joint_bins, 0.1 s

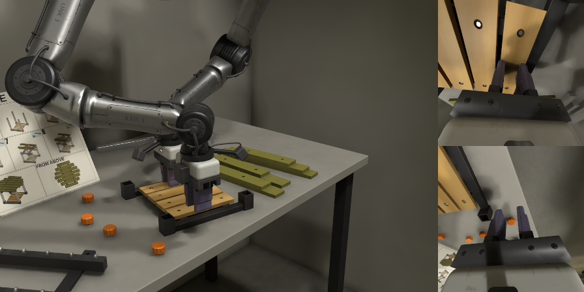R joints 12 37 -59 107 29 -82 144, 306 -176 841, 0 0 -100, 100 6 1, 24. L joints -27 -8 -56 84 -27 -76 152, 37 -116 778, 0 0 -100, -100 -5 0, 24. Torso joints 535. Base. Camera 1157 -610 1317, -81 47 -35, 50 87 -1

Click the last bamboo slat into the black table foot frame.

123 133 126 141 122 122 133 81 127 136 122 145 132 116 117 65 128 128 128 128
